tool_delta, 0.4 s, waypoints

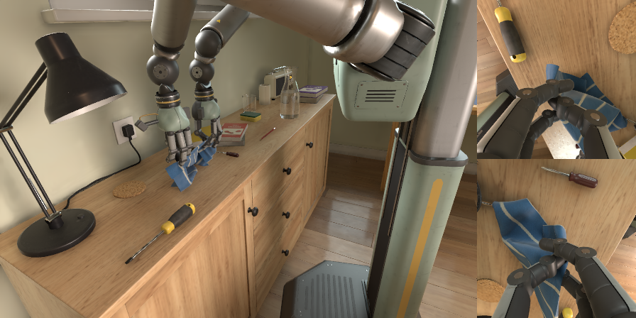R -119 347 876, -1 100 0, 98 1 -18, 0, tips 0 3 141, 23 -13 140, 0 16 150, -23 -11 141. L -185 317 700, 1 100 0, -64 1 77, 0, tips 0 -3 140, 23 13 140, 0 -16 149, -23 9 140. Base. Camera 667, -2 43 90, 100 6 0

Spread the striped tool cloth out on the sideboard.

R500504504500500500501t500516489i500500499m500475490r500498498 L499495504500500500501t500486490i500501499m500524490r500499500 B500500500
